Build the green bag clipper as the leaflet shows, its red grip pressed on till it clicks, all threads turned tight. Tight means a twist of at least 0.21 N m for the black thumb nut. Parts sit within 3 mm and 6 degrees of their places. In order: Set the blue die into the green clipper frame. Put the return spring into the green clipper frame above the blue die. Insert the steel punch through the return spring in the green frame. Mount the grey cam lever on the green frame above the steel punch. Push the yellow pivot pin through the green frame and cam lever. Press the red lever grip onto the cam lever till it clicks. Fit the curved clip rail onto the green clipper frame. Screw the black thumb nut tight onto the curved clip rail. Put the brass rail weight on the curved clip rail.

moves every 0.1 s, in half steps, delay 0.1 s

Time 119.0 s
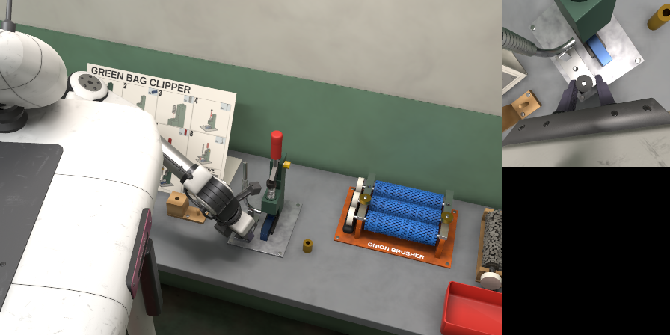C543 R498814527527591531575501433034e410720546

R496498519
R480500502
R475500487
R471500478
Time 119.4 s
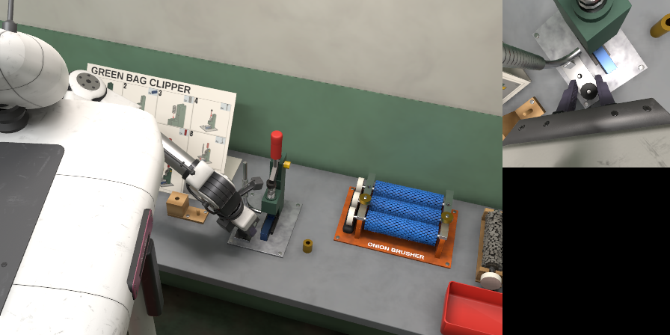C543 R499813530529591531574500433033e408719545

R473500477
R489500478
R506502482
R522500495
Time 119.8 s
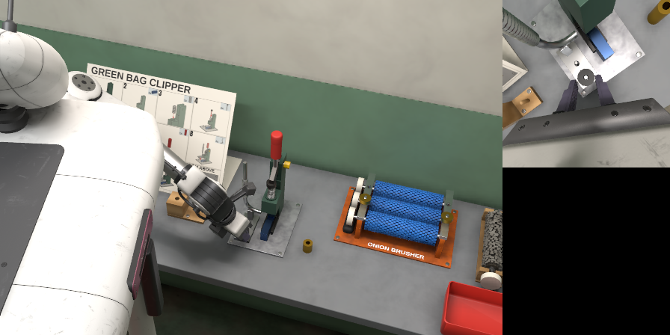C543 R495813525529591531574499433032e406720545

R525500513
R531500520
R525500523
R513498522
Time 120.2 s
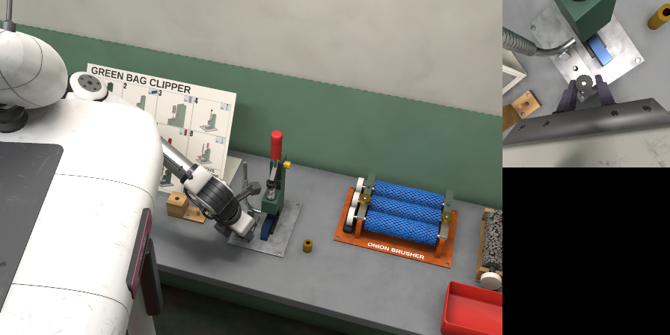C543 R498814527527591532575501433034e410721546

R494498518
R480498504
R475500487
R471502478
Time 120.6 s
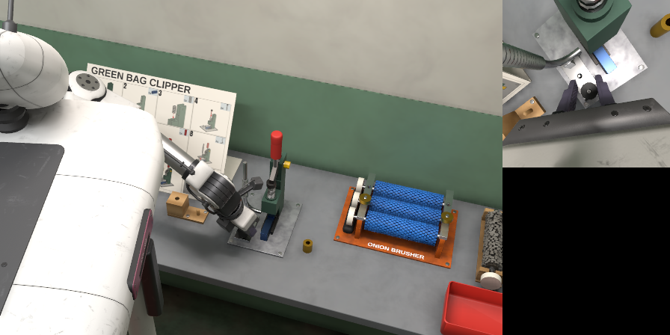C543 R499813530529591531574499433033e408720545

R473502477
R489502478
R506502482
R520502496
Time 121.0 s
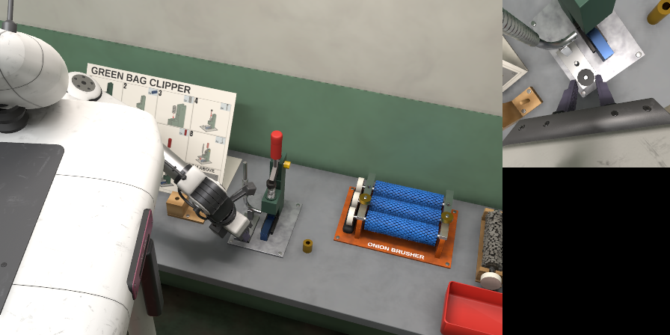C543 R495813525529591531574499433033e406721545

R523500513
R529498522
R530498524
R510498520
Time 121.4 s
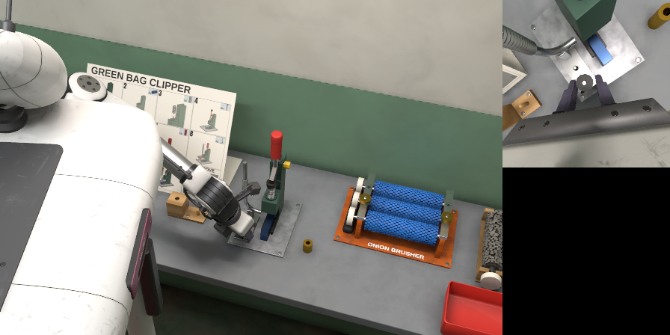C543 R498814527528591531575500433033e409721546

R494498518
R480498502
R477500487
R473500479
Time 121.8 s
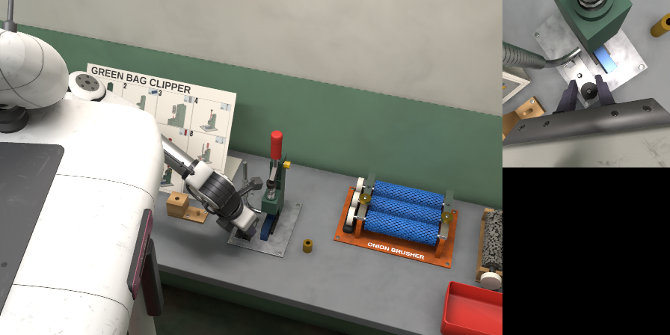C543 R499813530529591531574500433033e408720545

R473500477
R489500478e508496500
R506502480
R520500496
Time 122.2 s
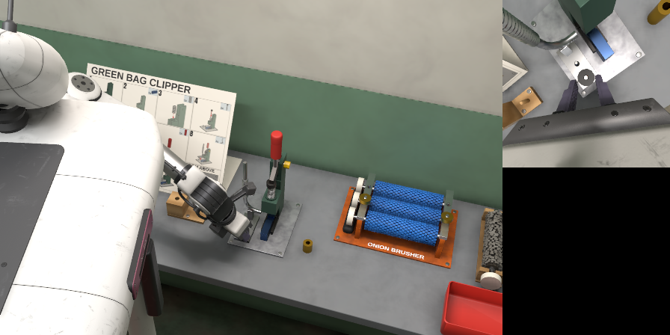C543 R495813525529591531574499433032e406721545

R525500513
R531500522
R527500523
R513498522
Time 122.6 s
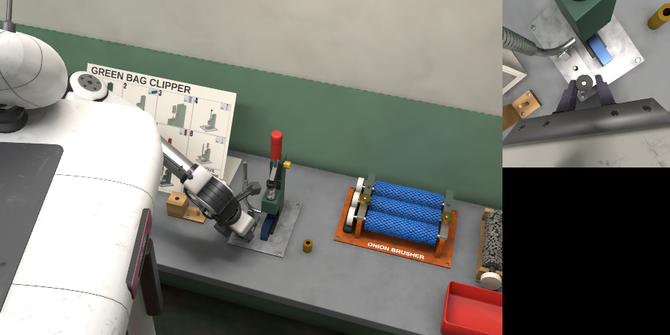C543 R498814527527591532575501433034e410720546

R494498518
R480500504
R475500487
R469500478
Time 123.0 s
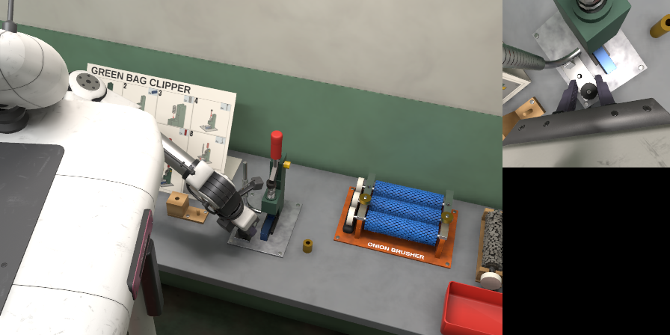C543 R499813530529591531574499433034e408720545

R473500477
R487502476
R506502482
R522500495
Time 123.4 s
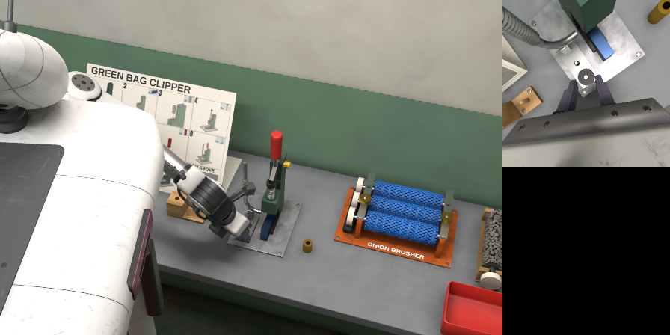C543 R495813525529591531574499433032e406720545

R525500511
R521498512
hold
R508498498
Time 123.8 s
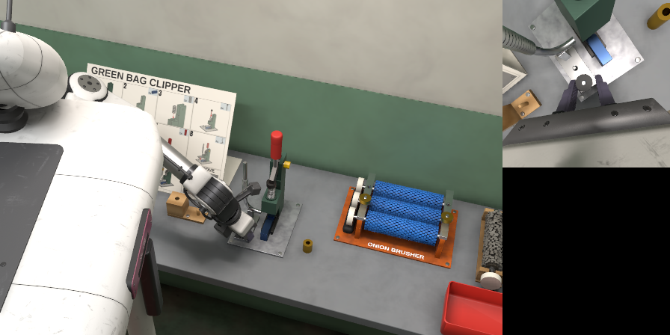C543 R498814526527591531575501433034e409721546

hold
hold
R518498506
R522498518
R513498522
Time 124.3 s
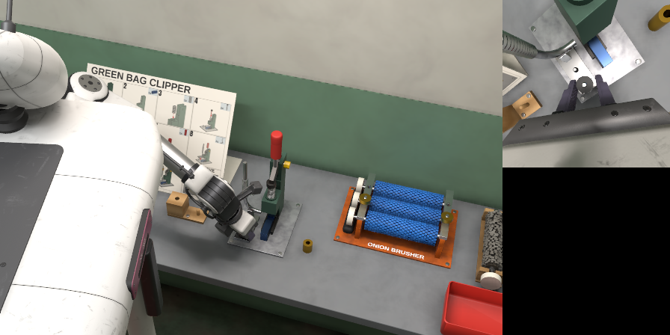C543 R499814528527591532575501434034e410721546

R493498516
R480500504
R477500489
R471502478
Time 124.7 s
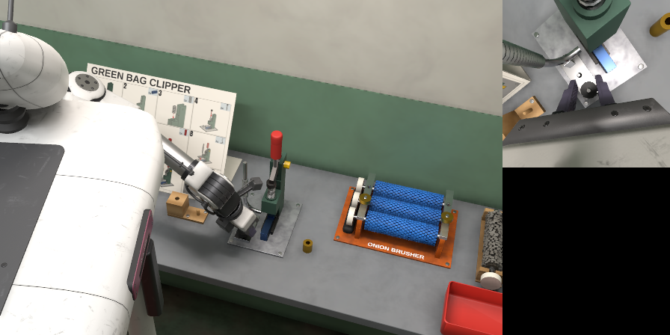C543 R499813529529591531574499432034e408720545

R473500477
R489502476
R506502482
R520500496
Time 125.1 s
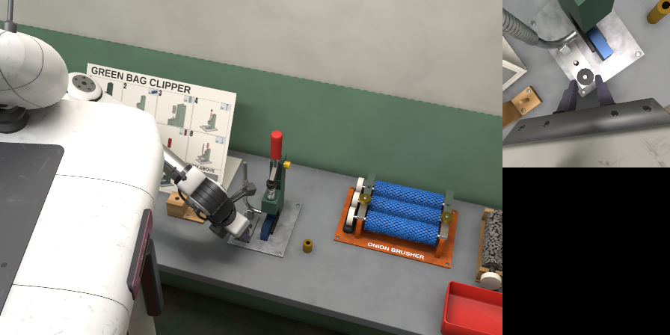C543 R495813525529591531574500433032e406721545

R523500513
R529500522
R527498523
R513498522
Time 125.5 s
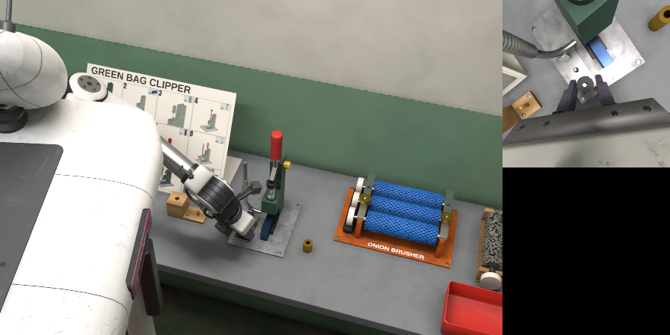C543 R499814528527591531575501433033e409721546

R494498518
R480498504
R475500487
R471500478
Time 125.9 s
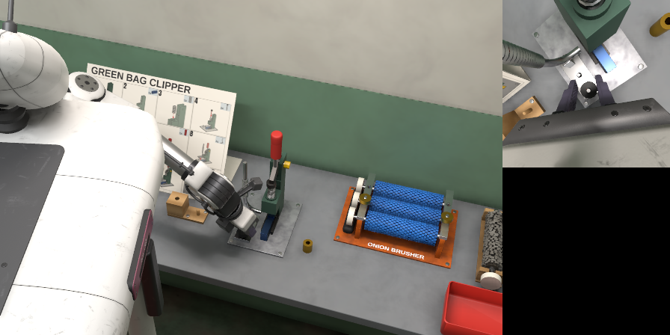C543 R499813529529591531574499432034e408721545

R473500477
R489502478
R506502482
R522500495
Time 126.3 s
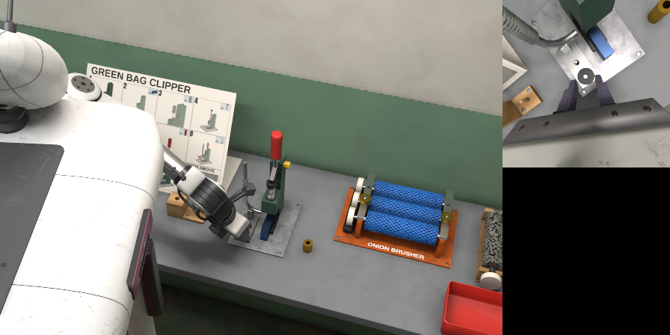C543 R495813525529591531574500433032e406721545

R523500513
R531498522
R527498523
R513498522e498488500
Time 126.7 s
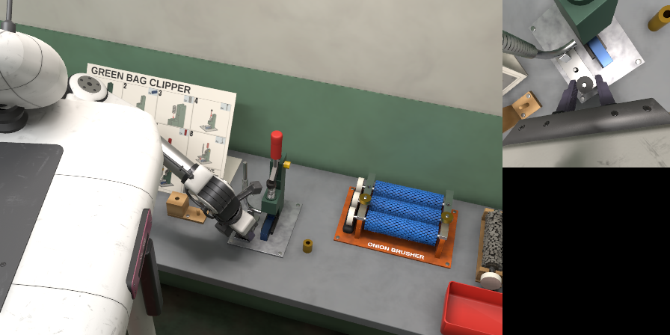C543 R499814528527591531575501434034e409722546

R496498517
R478498505
R475500487
R471502478
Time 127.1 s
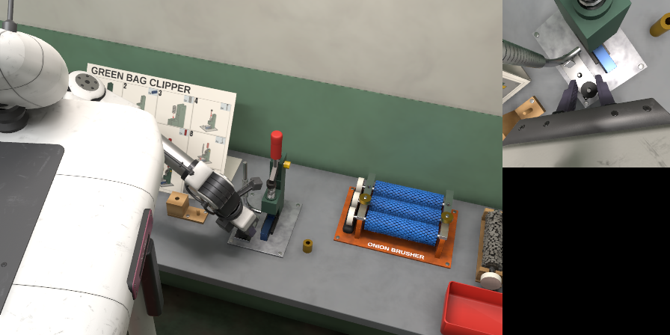C543 R499813529529591531574499432034e408720545

R473502477
R489502478
R506500480
R519500494
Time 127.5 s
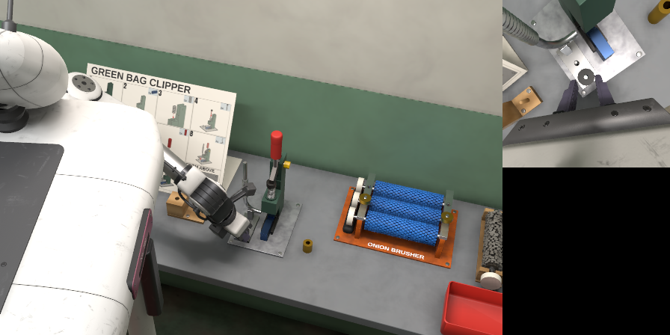C543 R495814525529591531574500433032e406721545

R525500513
R529500522
R528500525
R513500524
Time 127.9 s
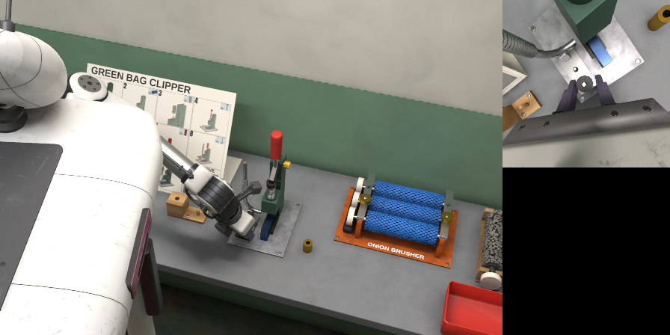C543 R498814527527591531575501433034e409721546

R496500521
R481498506
R475500487
R470500476
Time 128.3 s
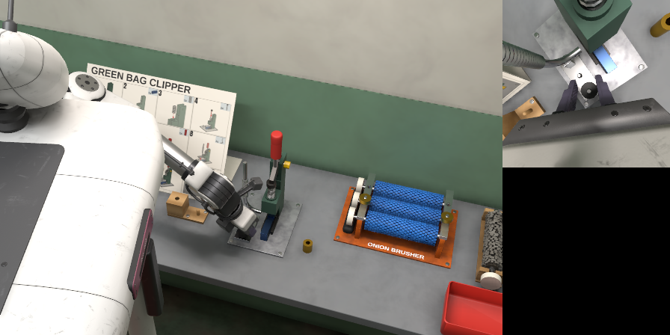C543 R499813530529591531574499433034e408720546

R470500474
R481500479
R495500487
R506500499
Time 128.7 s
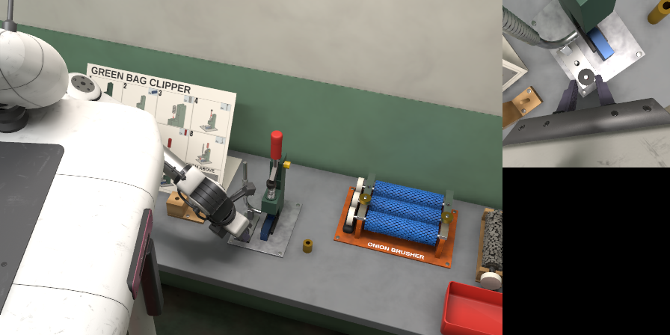C543 R495813525529591531574499433033e405721545

R514498509
R513498514
R510500510
R505500505
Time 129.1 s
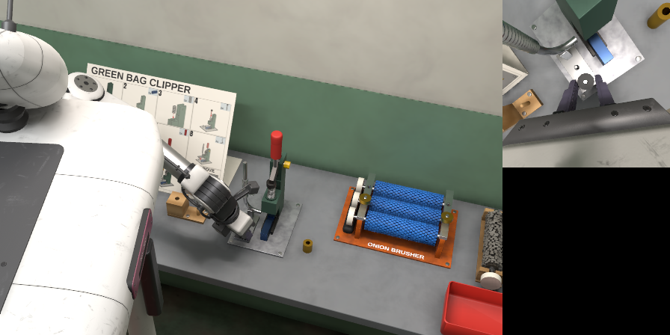C543 R497813527528591531574500433032e407721545

hold
hold
hold
R500500500500500500467
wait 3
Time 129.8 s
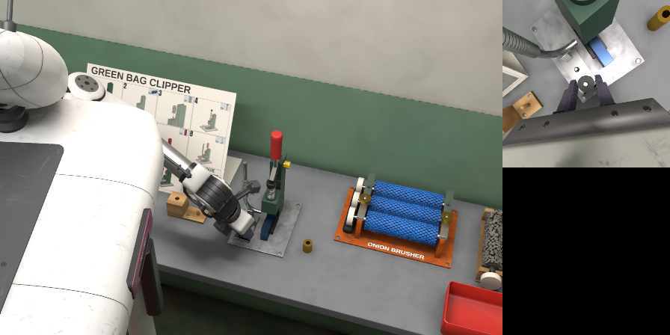C543 R498813527528591531574500433032e408721546

hold
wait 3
R500500500500504500500
R500500500500508500500
R500500500500512500500
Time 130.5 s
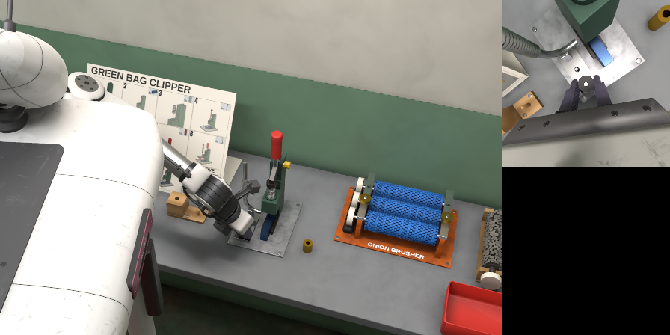C543 R498813527529591531573500432027e408721546

R500500500500512500500
R500500500500510500500
R500500500500508500500
R500500500500506500500
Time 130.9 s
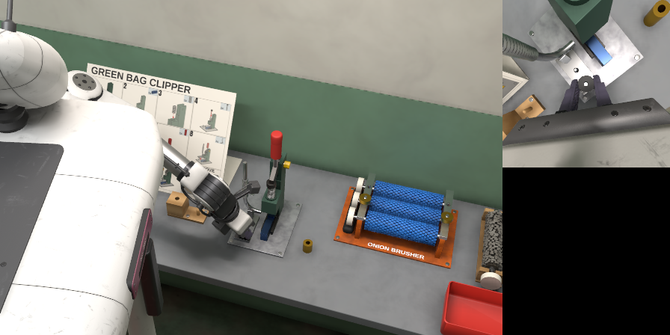C543 R498813527531591529569500428027e407720545

R500500500500498500500
hold
hold
hold
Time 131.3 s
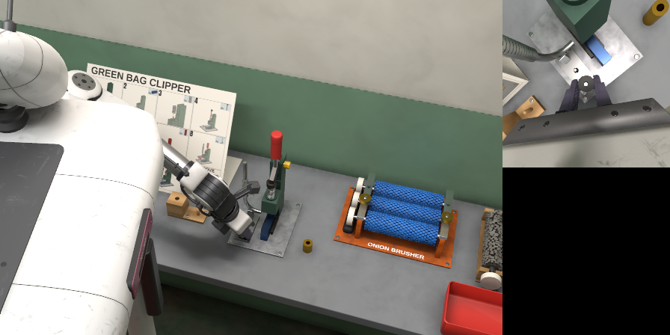C543 R498813527531591529568500427027e406719545

hold
R500500500500502500500
R500500500500504500500
R500500500500508500500
R500500500500508500500
hold
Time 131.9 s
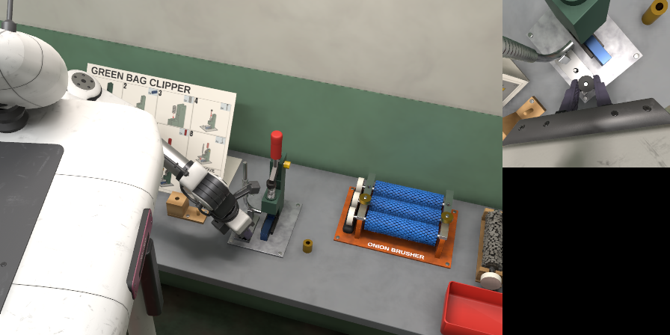C543 R498813527531591528567500425027e406719545

R500500500500504500500
hold
hold
R500500500500502500514
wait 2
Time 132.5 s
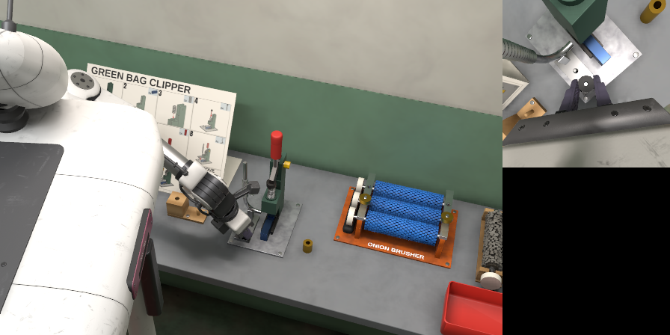C543 R498813527532591527566500424027e406719545

hold
hold
hold
hold
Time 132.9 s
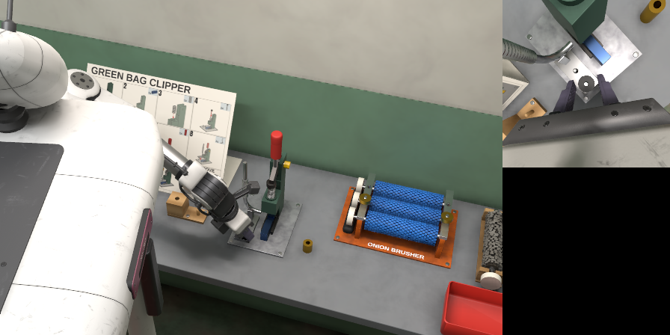C543 R498813527532591527565500424041e406719545

hold
R497488497500500500503
R492474491
R487454486
R488438484
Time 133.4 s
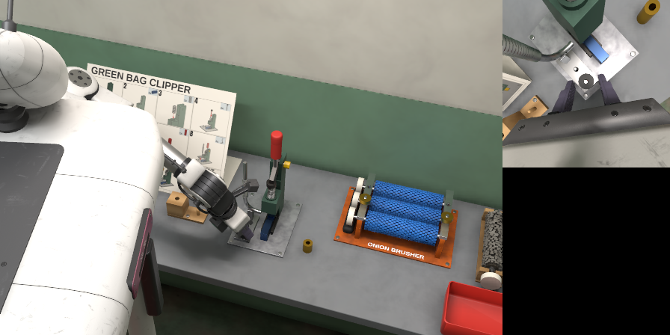C543 R497810526532591527565500424044e405717545

R508418482498502502500
R537408480497504505500
R573414478495508505500
R598432479495510507500e591458495
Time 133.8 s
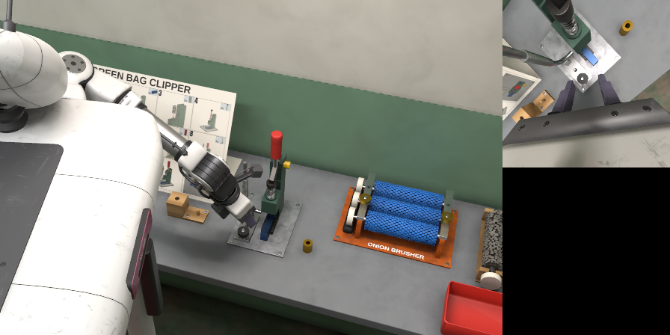C543 R500794522531592526564500423044e405706543

R614460478493510508500
R620486478493510508500
R615524483493510506500
R603556492495510505500e605550492
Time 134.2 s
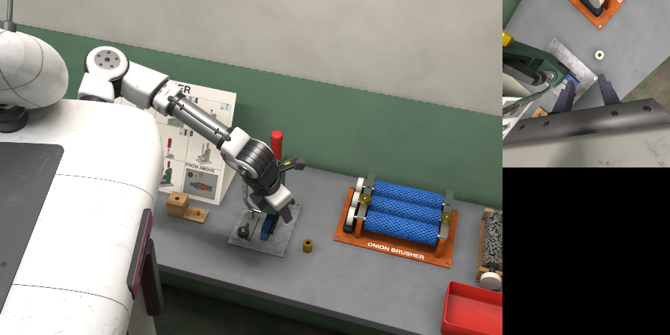C543 R523787518528594520558500419044e425702542

R571580499497506505500e578558493
R545586501498504502500e554554495
R519570502
R509546502
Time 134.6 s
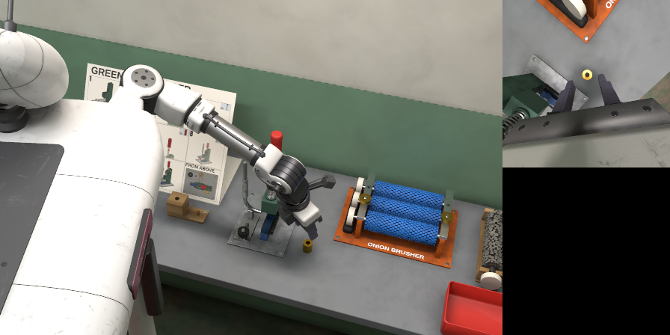C543 R536802517525595516555500416044e442713541

R500522502
hold
hold
R500500500
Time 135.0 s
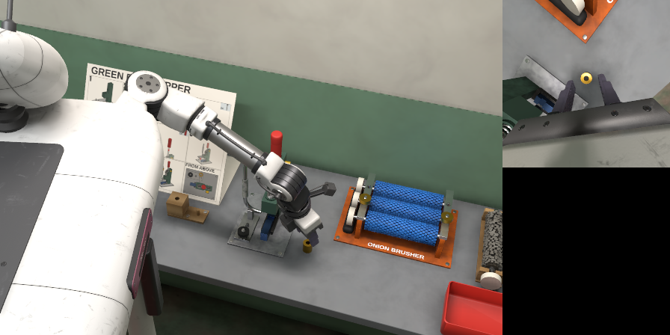C543 R536806518526595517555500416044e444717541

hold
R500508502
R500520502
R503534503
R503542503502500500500
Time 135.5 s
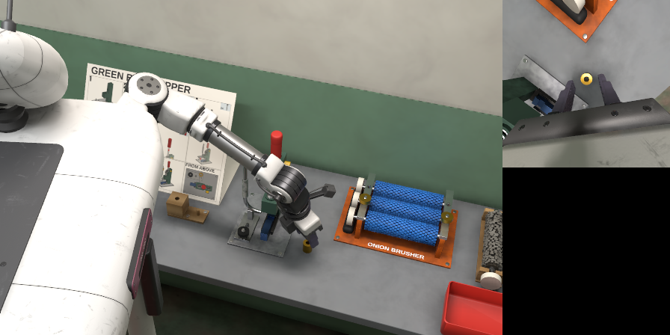C543 R537809518526595517555500416044e444718541

R505542503
R505536503
R505524503
R500512502
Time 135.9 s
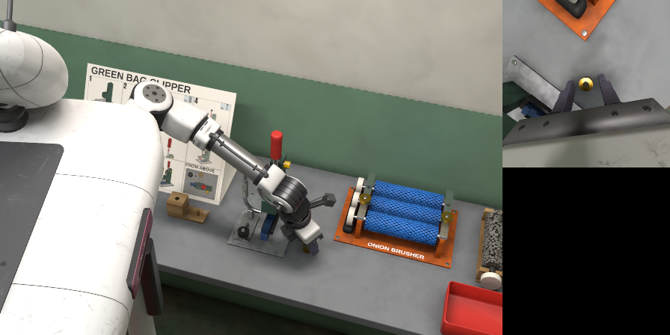C543 R537816519526595517555500416044e446723541

hold
hold
R500500500
R500500500500500500460
R500500500500500500460
R500500500500500500460
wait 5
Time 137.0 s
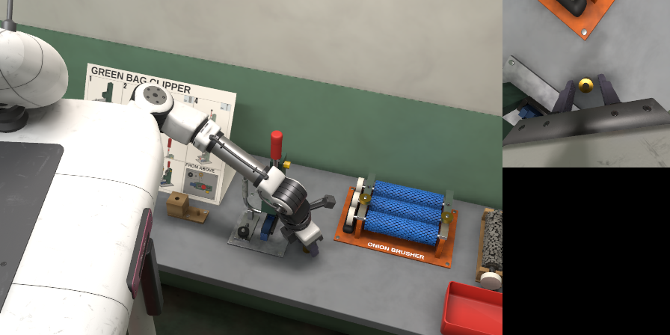C543 R537817519526595517555500416044e446724541

hold
R500500500500500500470
hold
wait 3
R500488500
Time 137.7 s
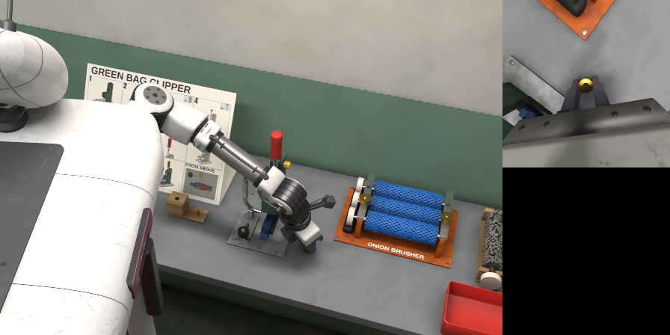C543 R537817519526595517555500416023e446724541

R497474497e496476501
R488458482e492466502
R474444465500498500500e484460503
R453424463500492500500e470446504
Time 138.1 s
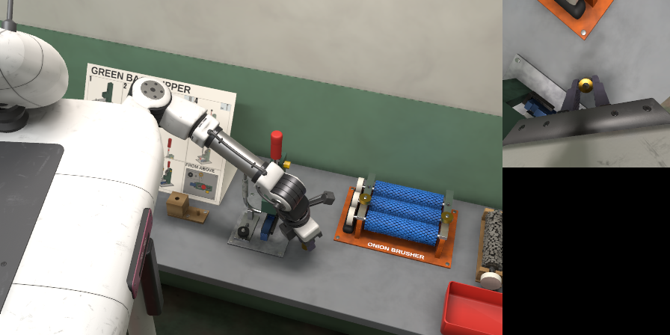C543 R536811517526595517555500416023e445721541

R437410475500488500500e450436507
R427402493500484500500e432428506
R426400508498482500500e423428502
R425402524500482502500e418428497
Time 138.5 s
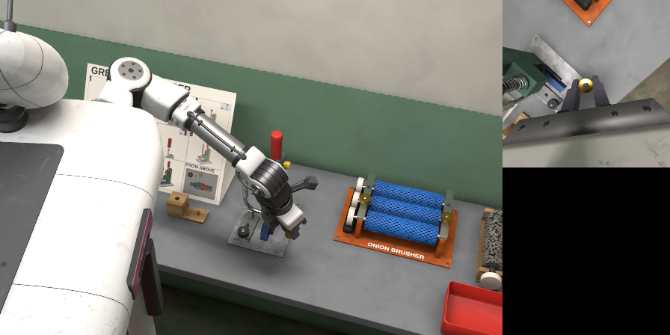C543 R523794513525595520562500421023e436709542

R426404536500482502500e409440495
R428406546500480500500e400474499
R430410556498480500500e397486498
R433418570498480500500e402486490
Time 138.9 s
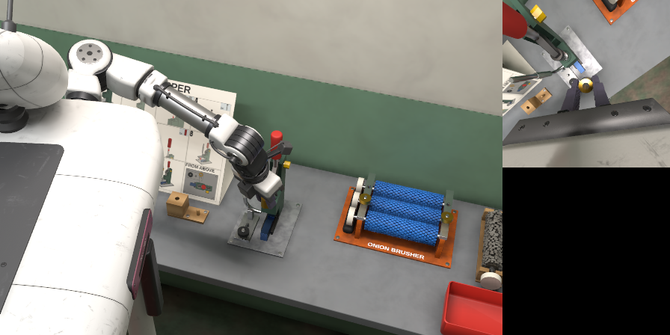C543 R509775520522595523571500430023e418698542

R440428581500482502500e413506494
R457450585500484502500e432522498
R475474581500488500500e459520499
R492494565
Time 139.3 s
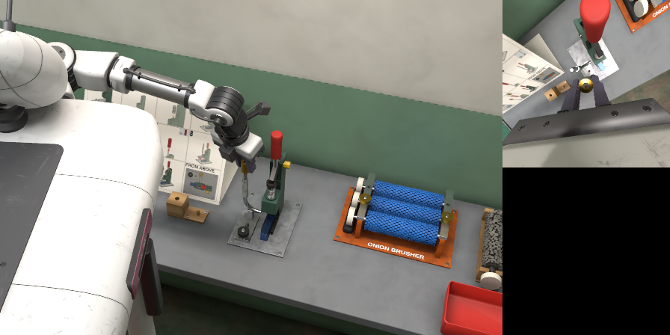C543 R499762536519595524579500439023e401699541

R499502541
R502506520
hold
hold
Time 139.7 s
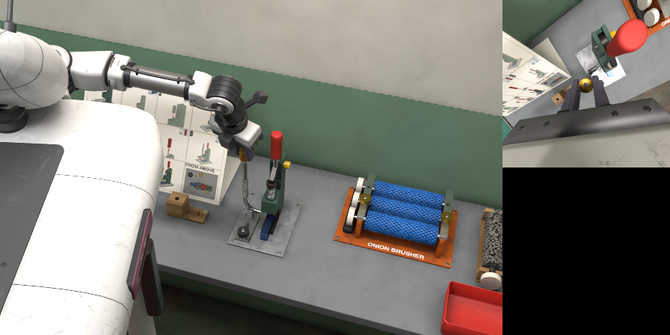C543 R499763543519595525580500440023e398701541

hold
R500500498500498500500
R502502500
R502504500
R502508500
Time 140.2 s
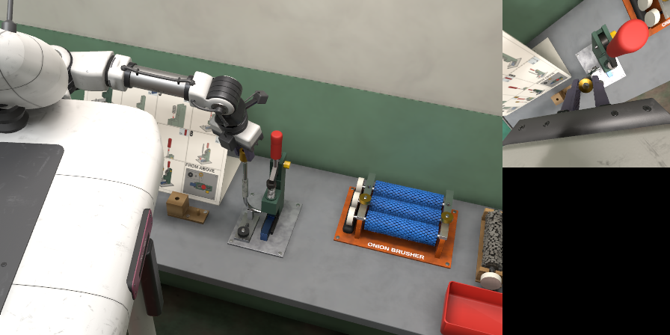C543 R499763543519595525580500441023e398701541

R502512500
R502512500
R500512500
R500512500
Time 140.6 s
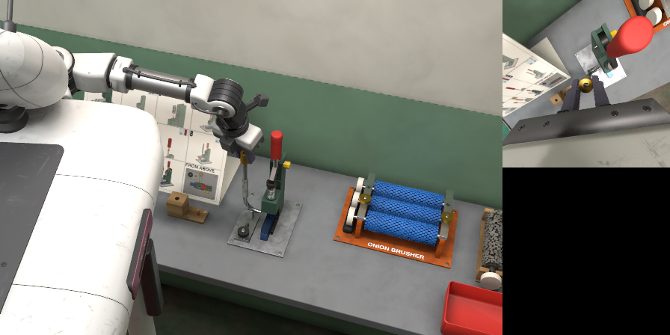C543 R499765543518595525581500441023e399702541

R500512500
R500510498
R500510498
R500508500
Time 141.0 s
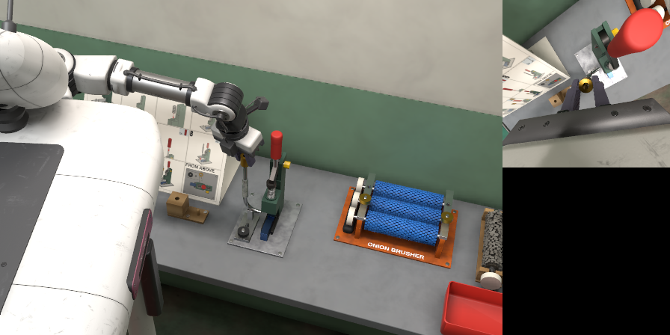C543 R499767543519595525581500441023e399703542

hold
hold
hold
R500506500
R500516500
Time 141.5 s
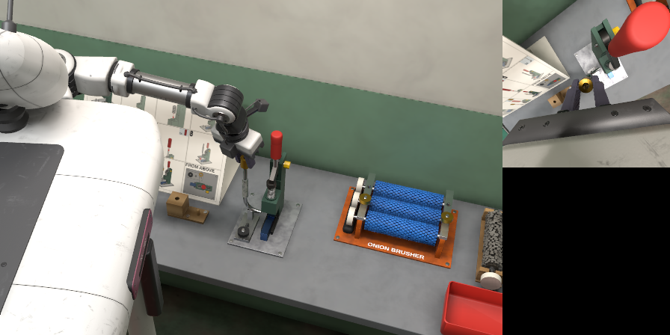C543 R499768543519595525580500441023e399704542

R500528500
R500534500e505510503
R500536500
R500534500
